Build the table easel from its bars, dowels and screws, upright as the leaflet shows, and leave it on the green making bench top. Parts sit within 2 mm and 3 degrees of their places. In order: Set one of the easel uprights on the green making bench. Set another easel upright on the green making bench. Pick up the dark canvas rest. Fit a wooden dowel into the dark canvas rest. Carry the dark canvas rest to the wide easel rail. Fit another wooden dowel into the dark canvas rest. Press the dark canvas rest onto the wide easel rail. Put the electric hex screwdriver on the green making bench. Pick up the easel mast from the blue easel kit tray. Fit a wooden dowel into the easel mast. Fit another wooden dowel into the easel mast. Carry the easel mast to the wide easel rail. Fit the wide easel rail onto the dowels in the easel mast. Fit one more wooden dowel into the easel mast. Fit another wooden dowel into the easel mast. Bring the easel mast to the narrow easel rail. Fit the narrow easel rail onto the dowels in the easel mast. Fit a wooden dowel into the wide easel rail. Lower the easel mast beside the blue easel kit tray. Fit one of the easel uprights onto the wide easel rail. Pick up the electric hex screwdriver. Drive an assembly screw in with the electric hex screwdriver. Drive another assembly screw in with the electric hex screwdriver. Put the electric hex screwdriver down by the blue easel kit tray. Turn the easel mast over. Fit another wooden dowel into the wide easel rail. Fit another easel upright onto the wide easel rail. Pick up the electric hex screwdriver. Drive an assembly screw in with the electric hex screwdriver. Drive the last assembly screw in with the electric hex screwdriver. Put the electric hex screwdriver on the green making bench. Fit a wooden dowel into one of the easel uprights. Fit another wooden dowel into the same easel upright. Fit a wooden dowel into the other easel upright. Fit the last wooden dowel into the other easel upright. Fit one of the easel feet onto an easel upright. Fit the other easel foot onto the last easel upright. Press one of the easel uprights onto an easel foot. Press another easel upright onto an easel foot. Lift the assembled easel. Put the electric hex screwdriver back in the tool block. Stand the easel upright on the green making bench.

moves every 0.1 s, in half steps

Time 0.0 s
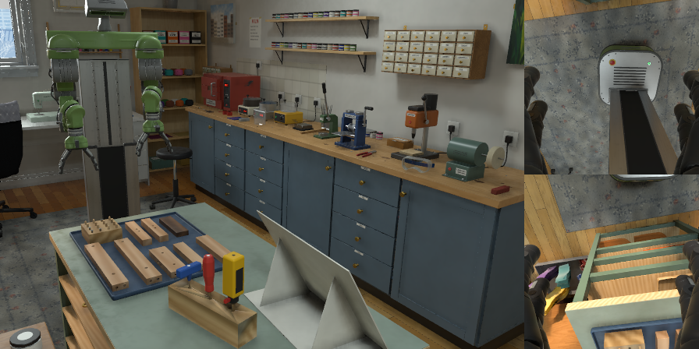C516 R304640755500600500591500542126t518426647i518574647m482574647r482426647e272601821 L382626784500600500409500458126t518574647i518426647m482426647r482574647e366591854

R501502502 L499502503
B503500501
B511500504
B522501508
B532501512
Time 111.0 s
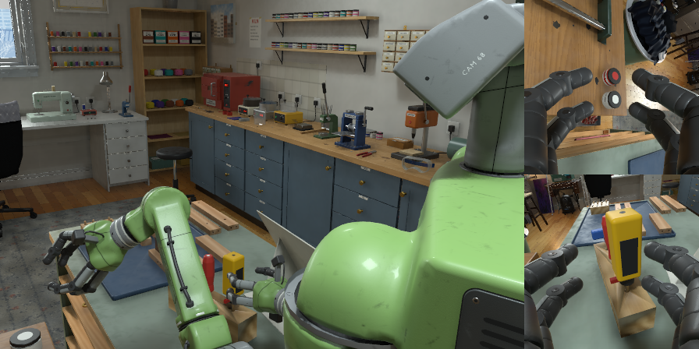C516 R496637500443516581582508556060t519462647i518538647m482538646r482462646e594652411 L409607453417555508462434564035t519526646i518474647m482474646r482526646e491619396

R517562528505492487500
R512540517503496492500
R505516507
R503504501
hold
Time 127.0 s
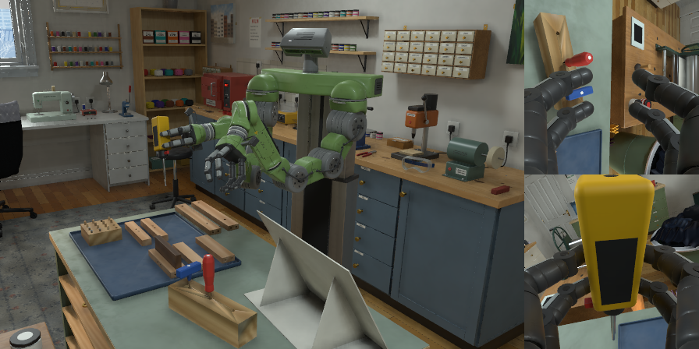C516 R424578618421506438444534575035t518474645i518525645m482526645r482475645e492631705 L476594564478564426439432459035t519526646i518474647m482474646r482526646e530613641

B500469515
B500475512
B500481509
B500487506
B500494503
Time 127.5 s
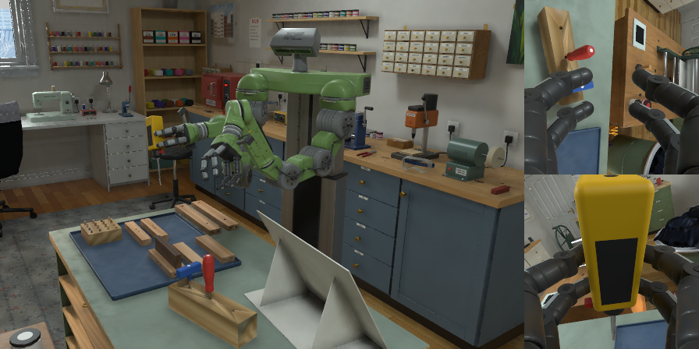C516 R420578620424506436441534573035t518474645i518525645m482526645r482475645e483631710 L474594568481564425440432457035t519526646i518474647m482474646r482526646e524613648

hold
hold
R514506503499500492500
R521520508496498482500
R537540514494496467500
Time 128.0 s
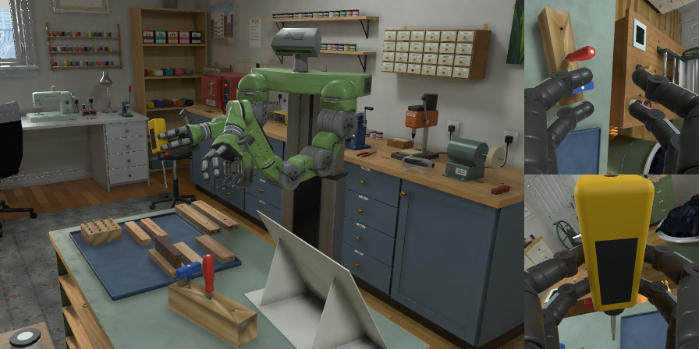C516 R423582621425512435443540572035t518474645i518525645m482526645r482475645e484632710 L474594567481564425440432457035t519526646i518474647m482474646r482526646e524613648

R550556520493498453500
R562568523491500445500
R569576522493502440500
R571578523494504437500
R570578524496508436500
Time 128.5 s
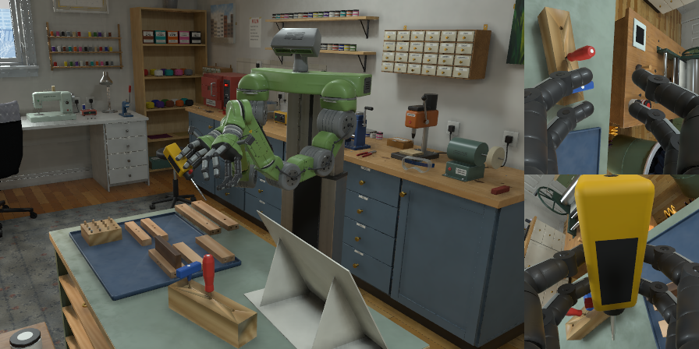C516 R441602626439543433473568568035t518474645i518525645m482526645r482475645e488634716 L474594568481564425440432457035t519526646i518474647m482474646r482526646e524613648

R568578525498512435500
R568578525501514436500
R566578526504516439500
R567578528507520440500
R567580528509522441500
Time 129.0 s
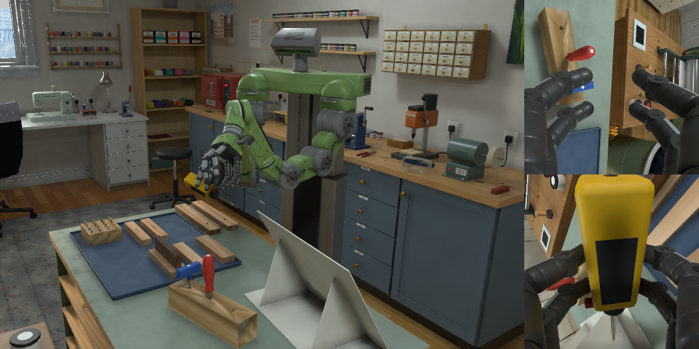C516 R459624633463572442523568569035t518474645i518525645m482526645r482475645e490636721 L474594568481564425440432457035t519526646i518474647m482474646r482526646e524613648

R567580528512524442500
R565582528515526445500
R566582530520528445500
R564582531522530447500t500547469i499441455m499441456
R564580531524532450500
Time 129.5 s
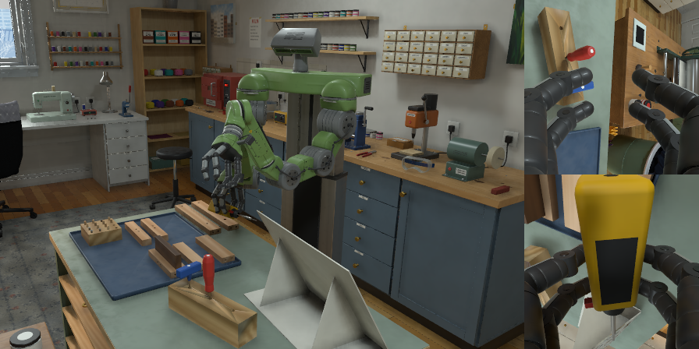C516 R476647641491592461567535565035t518474645i518525645m482526645r482475645e491638724 L474594568481564425440432457035t519526646i518474647m482474646r482526646e524613648

R562582532526534454500e502504514 Le498500496
R562582532529534457500e503500516 Le498500495
R558576532531532460500e501498513 Le498500495
R552568530529528467500e500504504
R538550523523522477500e498508501
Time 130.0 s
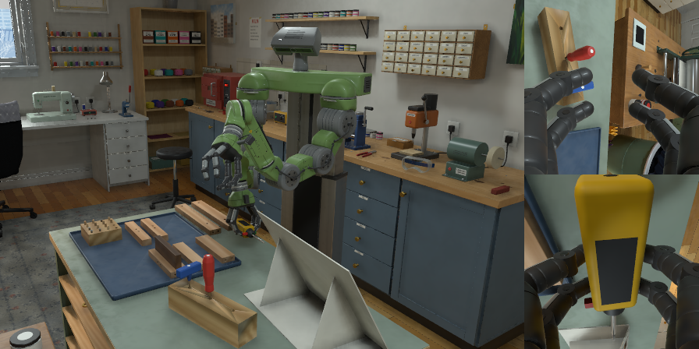C516 R492668649516597484589493545035t518474645i518525645m482526645r482475645e492639728 L474594568481564425440432457035t519526646i518474647m482474646r482526646e523613648

R524532516515514485500e499508498
R512512508e499502498
R504502505e499500498
Re499498498
hold
hold
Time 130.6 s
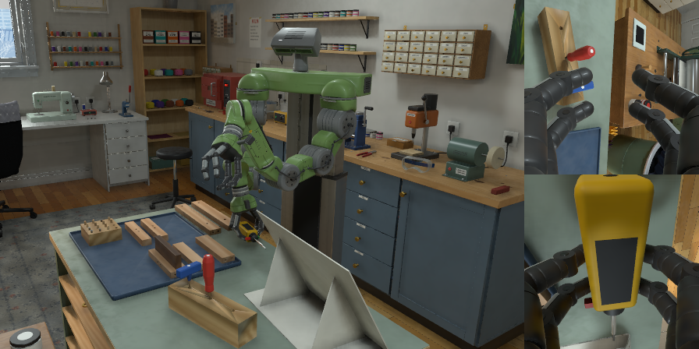C516 R494670651520597488590486541035t518474645i518525645m482526645r482475645e492640728 L474594568481564425440432457035t519526646i518474647m482474646r482526646e523613647

R501502502
R501508502499500503500
R499518503499502507500
R499524503498502510500
R499526503498500510500
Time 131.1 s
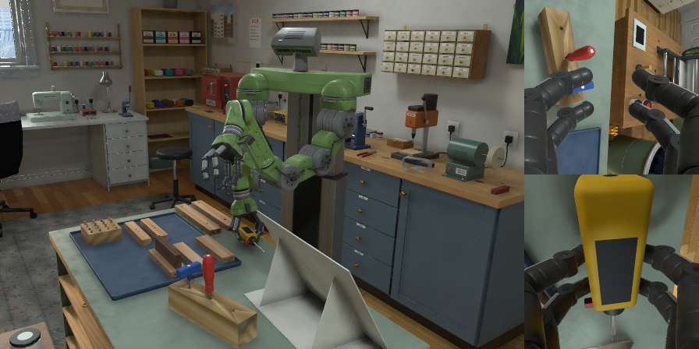C516 R494675651516598487591490540035t518474645i518525645m482526645r482475645e493643730 L474594567481564425440432457035t519526646i518474647m482474646r482526646e523613647

R499524503497500508500
R501518502
R501512502
R501506502
R501502502
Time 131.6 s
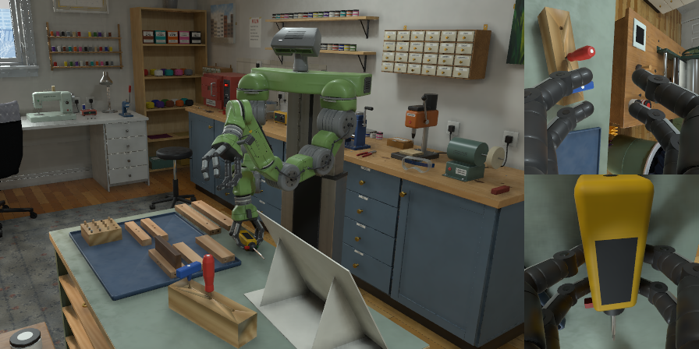C516 R494680651513598486591494541035t518474645i518525645m482526645r482475645e493645732 L474594567481564425440432457035t519526646i518474647m482474646r482526646e523613647

R501500502
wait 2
R501500502t500527488i499463484m499463484r499538482
Rt500501500i500499500m500499500r500501500
Rt500499500i500500501m500500501r500499500
Rt500499500i500501500m500501500r500499500
Rt500499500r500499500
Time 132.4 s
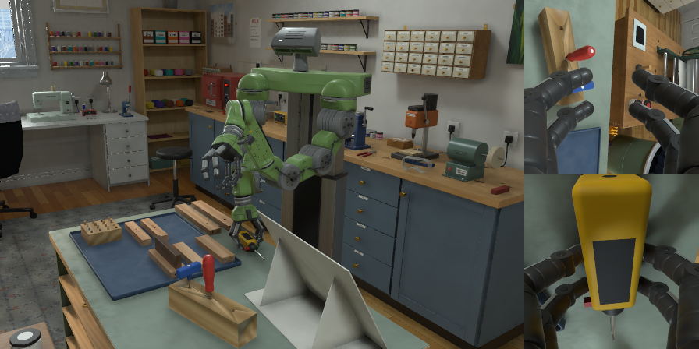C516 R494680651513598486591494541040t518471645i518528646m482528646r482472646e493645732 L474594568481564425440432457035t519526646i518474647m482474646r482526646e523613647

Rt500498500i500501500m500501500r500499500
Rt500491500i500510500m500509500r500491500
Rt500488500i500512500m500510500r500488500
Rt500492501i500509501m500509501r500491501
Rt500498501r500496500
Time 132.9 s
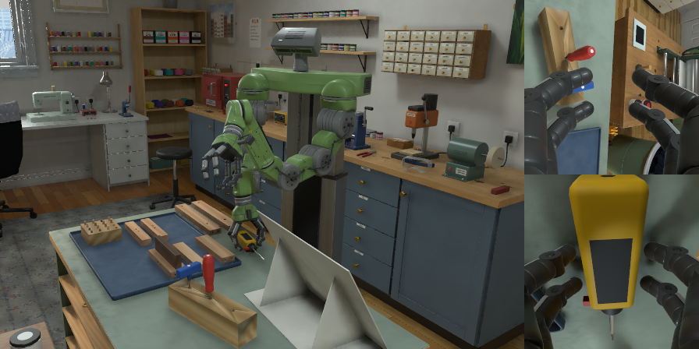C516 R494680651513598486591494541062t518461646i518539647m482538647r482461647e493645732 L474594568481564425440432457035t519526646i518474647m482474646r482526646e523613647

hold
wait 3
R501492502 L504508509504502498500t500507500i500493500m500494500r500506500
R501480502t501500501 L507522516508502499500t500511500i500489500m500489500r500511500
R503460501 L515544529516504497500
R499444503 L518564540524506494500
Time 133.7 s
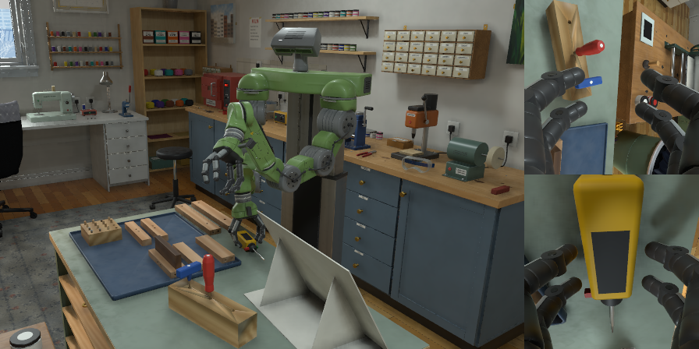C516 R494676651513598486591494541062t519461647i518539647m482539647r482461646e493644731 L476600571480569430439436454053t519535646i518466647m482466646r482534646e525615648

R488434503498504501500 L518578551527508492500
R471432504497508499500 L517582558529508492500
R445436509493516499500 L513582564529508492500
R420444516490524498500 L507582567529508492500
R404458525488528499500 L500580570528508490500
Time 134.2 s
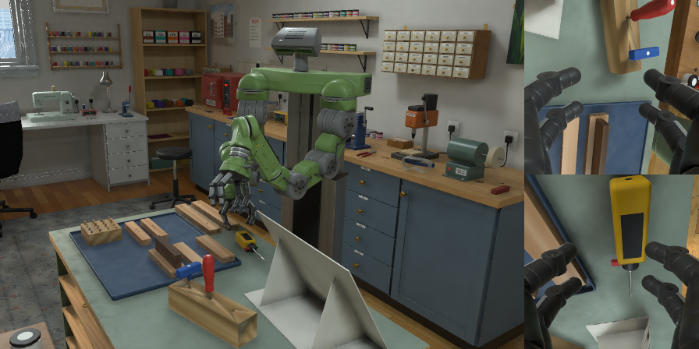C516 R482659652512597479595495530062t519461647i518539647m482539647r482461646e490637730 L479622586481585450431453445057t519536646i518464647m482464646r482537646e531623654

R397474534487530499500 L494576575527508488500
R398500542485532500500 L488572577526508489500
R403522547486532502500 L484570579525506491500
R414540548487530501500 L481568581525506491500
R427548547488528503500 L478564579524506490500
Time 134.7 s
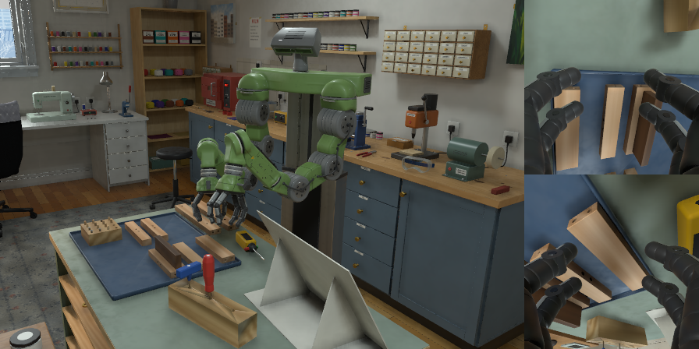C516 R456660662505593464600496503062t519461647i518539647m482539647r482461646e487644739 L476642607487595472424472441057t519536646i518464647m482464646r482537646e533628662

R449542538491520504500 L476562580521506489500
R472528525495512502500 L473560582520506491500
R488512512 L472560585520506491500
Re514468518 L473558582520506491500e502474530
Re499502498 L473554577518506492500e503462527
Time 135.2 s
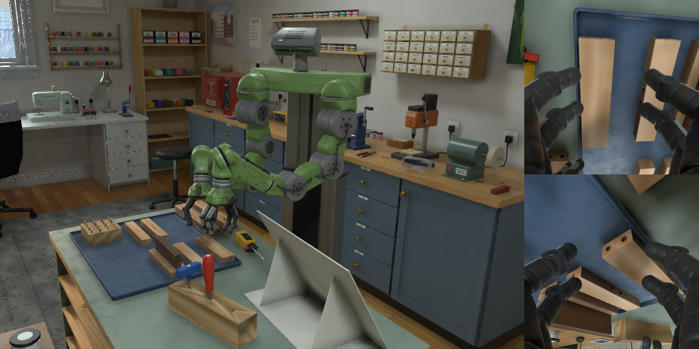C516 R448667668500591459600497493062t519461647i518539647m482539647r482461646e490649745 L468658630496599491419491442057t519536646i518464647m482464646r482537646e532628670

Re513470514 L474546570515504494500
R503500501 L481532552511504495500
L489520531507502497500
L496508515
hold
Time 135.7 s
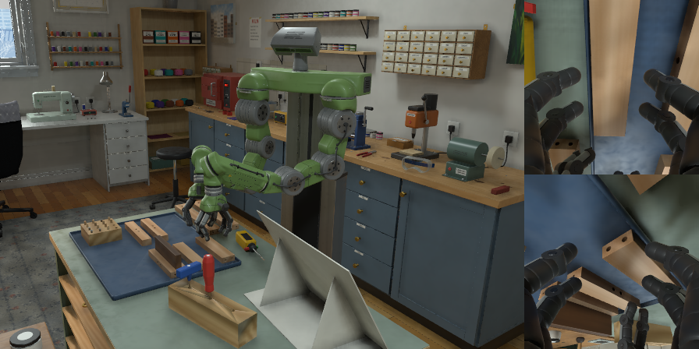C516 R448667668500591459600497493062t519461647i518539647m482539647r482461646e490649745 L463666642500600500417500444057t519536646i518464647m482464646r482537646e530626673

hold
hold
hold
L503500501
hold
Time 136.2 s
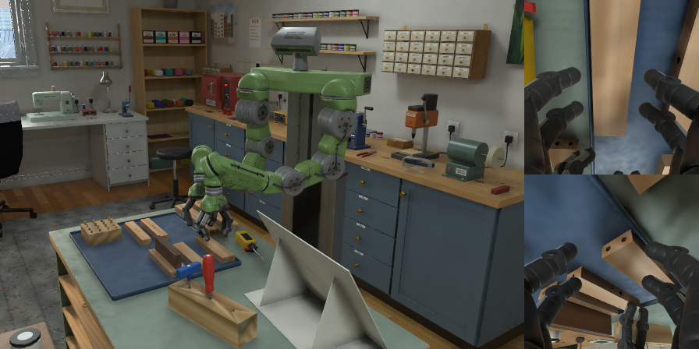C516 R448667668500591459600497493062t519461647i518539647m482539647r482461646e490649745 L463667642500600500417500444057t519536646i518464647m482464646r482537646e531626673

hold
R501498502
hold
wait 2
L500502500
L500508500
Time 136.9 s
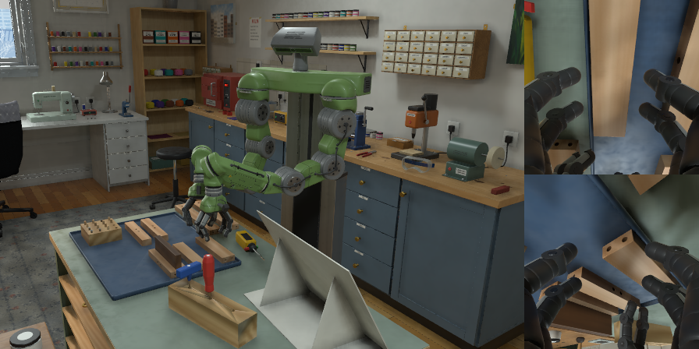C516 R447667668500591459600497493062t519461647i518539647m482539647r482461646e490649745 L463667642500600500417500444057t519536646i518464647m482464646r482537646e531626673

L500518500500502500500
L500526500
L500532500
L500532500
L501528502501500502500
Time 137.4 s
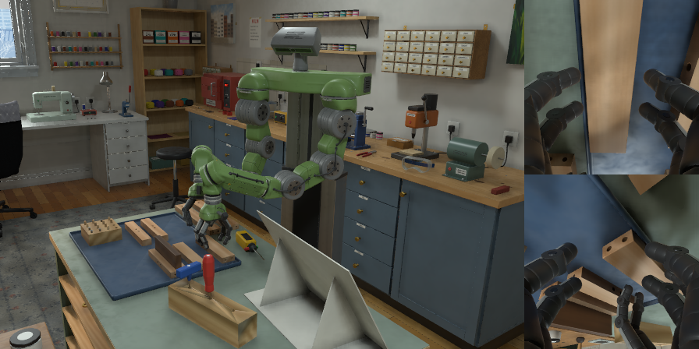C516 R447667668500591459600497493062t519461647i518539647m482539647r482461646e490649745 L463675642500600500417500444057t519536646i518464647m482464646r482537646e531630673

L501524502
L503518501
L502510499
L503506501
R502500499
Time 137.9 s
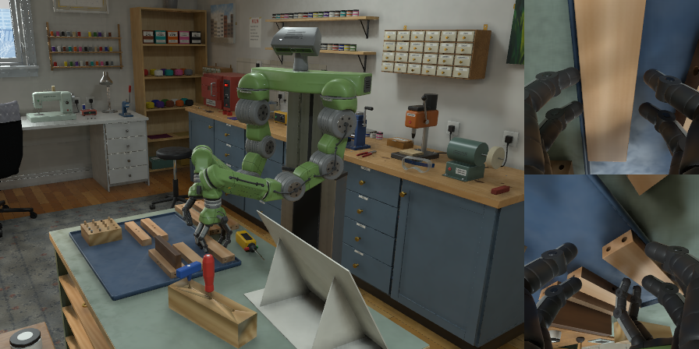C516 R448667668500591459600497493062t519461647i518539647m482539647r482461646e490649745 L462678642500600500417500444057t519536646i518463646m482463646r482537646e531631673

Lt500500501m500500501
Lt500496501i500505501m500505501r500495501
Lr500495500
Lt500495500i500505500m500505500r500495500
Lt500494500i500505500m500505500r500495500
Lt500494500i500505500m500505500r500495500
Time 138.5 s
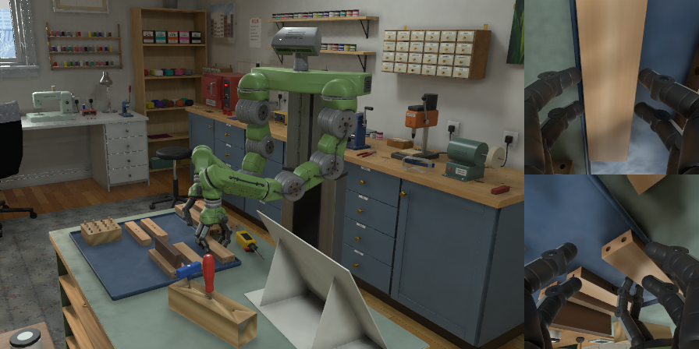C516 R448667668500591459600497493062t519461647i518539647m482539647r482461646e490649745 L463678642500600501417500444050t519531647i518465647m482465647r482531647e531631673

L502506499t500494500i500505500m500501500r500495500
Lt500500499i500501500r500495500
Lt500480493i500529492m500529492r500473491
Lt500462481i500554473m500554473r500451471
Lt500452469i500567452m500567451r500441451
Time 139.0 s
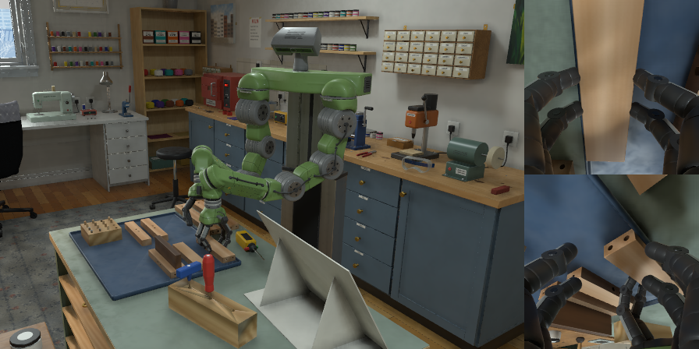C516 R448667668500591459600497493062t519461647i518539647m482539647r482461646e490649744 L463678642500600501417501444044t519525646i518465646m482465646r482525646e531631673

Lt499454470i500566452r500442453
Lr500443454
Lt500456472i500567451m500567451r500444456
Lr500444457
hold
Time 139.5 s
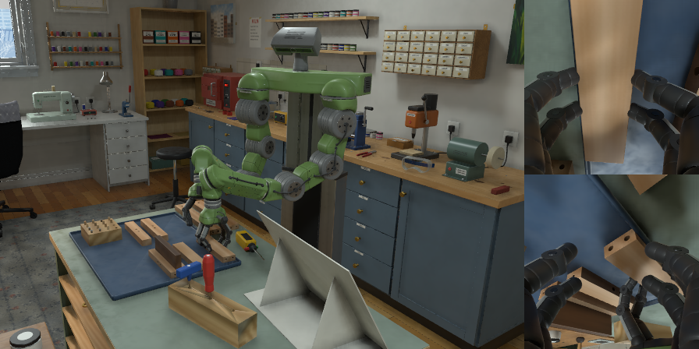C516 R448667668500591459600497493062t519461647i518539647m482539647r482461646e490649745 L463678642500600501417501445043t519523644i518464646m482464646r482523644e531631673

hold
L502502499
L501496497
L496490495
L490484491
L481482486
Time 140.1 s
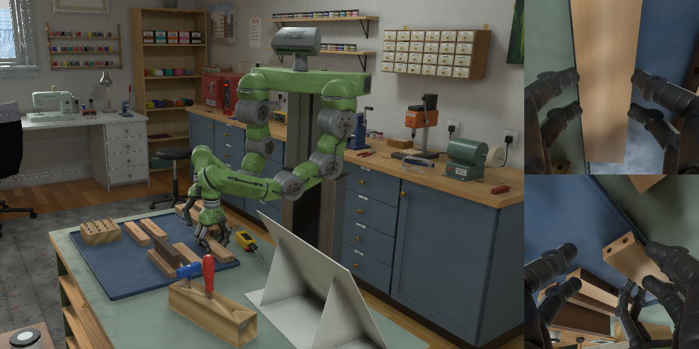C516 R448667668500591460600497493062t519461647i518539647m482539647r482461646e490649744 L461677640500600500416501445043t519523644i518464646m482464646r482523644e530631673

L477484486t499457473i500567450m500567450
L483494490
L493506494
L499508498500500500500
L500506500t500463480i500559465m500560465r500451469
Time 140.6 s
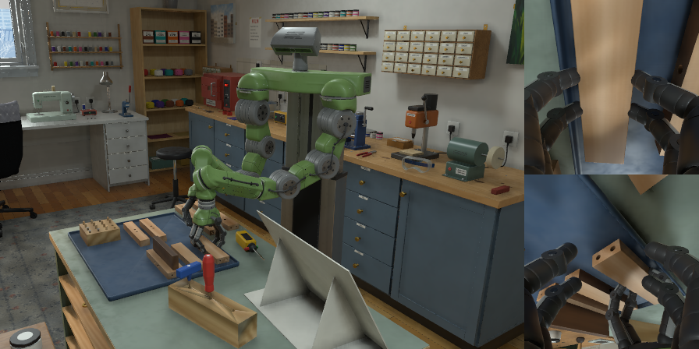C516 R447667668500591459600497493062t519461647i518539647m482539647r482461646e490649745 L458678638500600500417500445042t518523645i518465646m482465646r482523644e526629671

Lt500485495i500527493m500527493r500478493
Lt500501500i500500501m500500501r500500501
Lt500501500i500499500m500499500r500500499
Lt500501500i500498500m500498500r500500499
Li500498499m500498499r500500499
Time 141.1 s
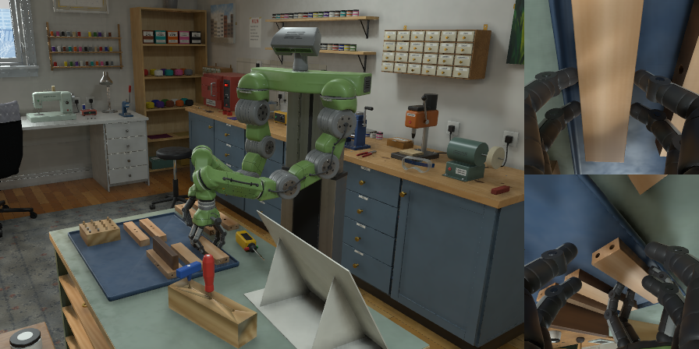C516 R447667668500591459600497493062t519461647i518539647m482539647r482461646e490649745 L457678638500600500417500445049t518527645i518462646m482462646r482526645e526629671

Lt500505500i500496500m500496500r500505500
Lt500512501i500492500m500492500r500514501
Lt500512501i500495501m500495501
Li500498500m500499500r500508501
hold
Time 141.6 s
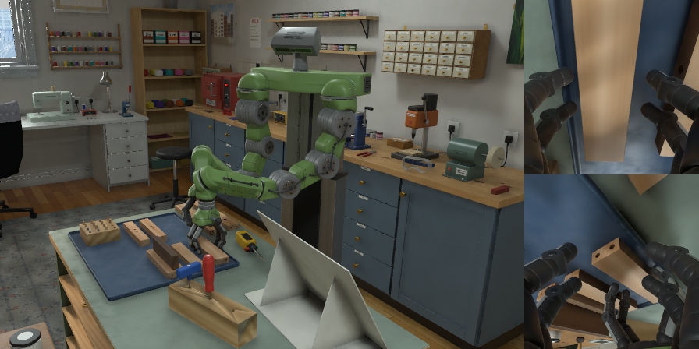C516 R448667668500591459600497493062t519461647i518539647m482539647r482461646e490649745 L457678638500600500417500445066t518539646i518457646m482457646r482539646e526629671

Lm500501500
Lm500501500
Li500500501m500502500
Lm500503500
L503500501
L508504503
L511510506500502500500t500498500i500502500m500502500r500498500
L511510504t500495500i500505500m500505500r500495500
L508510503i500505500m500505500
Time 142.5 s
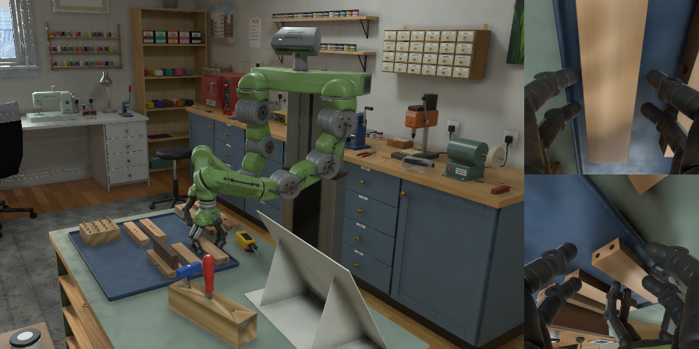C516 R448667668500591459600497493062t519461647i518539647m482539647r482461646e490649745 L458678639500600500416500445059t518538646i518463646m482463646r482538647e527629671

Lt500495500i500505500m500505500r500495500
Lt500495500i500504500m500504500r500495500
Li500504500m500504500r500495500
Lt500496500i500504500m500504500r500495500
Lt500493499i500510499m500510499r500489498
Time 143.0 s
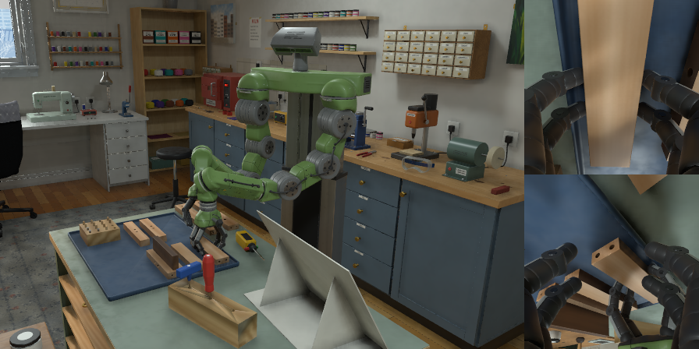C516 R448667668500591459600497493062t519461647i518539647m482539647r482461646e490649745 L459679639500600500416500445047t518532646i518469646m482469646r482532647e528630671

Lt500472490i500538485m500538485r500461484
Lt500456477i500557463m500557463r500442462
Lt500451470i500562452m500562452r500437451
Lt500452471m500561453r500438453
Lt501453472r500439455
